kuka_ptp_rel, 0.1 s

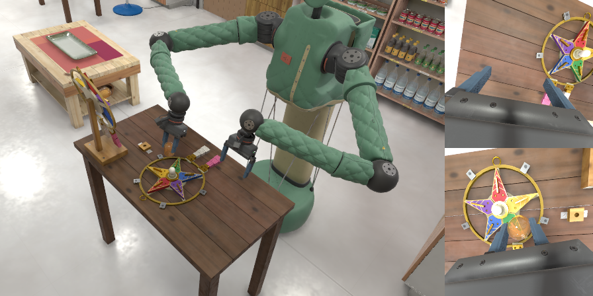R joints 78 38 -85 104 -115 80 57, 821 -97 129, 30 5 -95, 17 -99 0, 43. L joints 65 49 -66 120 -117 94 69, 724 194 177, 28 -2 -96, 9 -100 4, 110. Torso joints 682. Base. Camera 1505 829 1159, -55 -50 -66, -72 69 8

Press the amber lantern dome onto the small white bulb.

R: PTP_REL {A1 0.24, A2 -1.66, A3 -0.29, A4 -1.60, A5 -0.01, A6 -0.50, A7 -1.06}
R: GRIP(37.4)
